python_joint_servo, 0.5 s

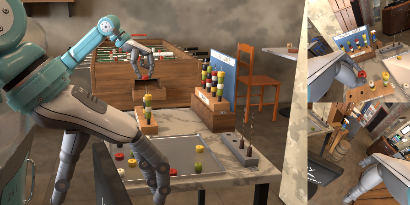R joints 161 79 -88 116 100 -104 39, 431 -369 231, 0 0 -100, 100 0 0, 96, tips 15 -12 123, 21 106 124, 4 106 125. L joints 121 83 -63 102 94 -86 44, 526 413 193, 9 -37 -93, -97 -24 0, 11, tips 15 -28 124, 15 -62 125, 6 -45 63. Torso joints 120. Base. Camera 457 -692 447, 9 95 -31, 100 -9 -1
right.servo_j([2.807, 1.378, -1.538, 2.032, 1.750, -1.808, 0.676])
right.gripper.move(0.096)
right.move_thumb(0.015, -0.012, 0.123)
right.move_index(0.021, 0.106, 0.124)
right.move_middle(0.004, 0.106, 0.125)
left.servo_j([2.117, 1.440, -1.095, 1.787, 1.641, -1.507, 0.760])
left.gripper.move(0.011)
left.move_thumb(0.015, -0.028, 0.124)
left.move_index(0.015, -0.062, 0.125)
left.move_middle(0.006, -0.045, 0.063)
torso.move(0.120)
base.move(0.000, 0.000, 0.000)

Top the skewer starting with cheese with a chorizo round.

left.servo_j([2.086, 1.446, -1.107, 1.851, 1.627, -1.463, 0.812])
left.gripper.move(0.000)
left.move_thumb(0.017, -0.047, 0.118)
left.move_index(0.018, -0.045, 0.118)
